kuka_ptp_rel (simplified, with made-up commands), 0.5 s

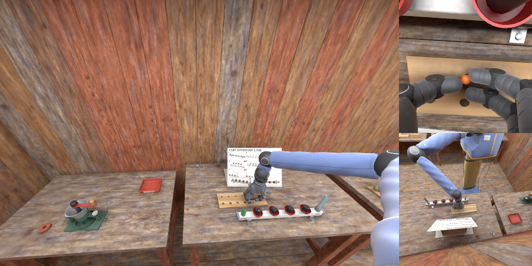R joints 73 68 -102 104 -65 -13 44, 609 -517 24, 0 0 -100, 18 98 0, 6, tips 0 -16 158, 15 14 160, -15 10 159. Torso joints 892. Base. Camera 144 -31 883, 85 -20 -50, -23 -97 0

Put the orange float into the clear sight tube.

PTP_REL {A1 0.19, A2 0.13, A3 0.16, A4 0.22, A5 -0.34, A6 0.08, A7 0.13}
GRIP(5.0)
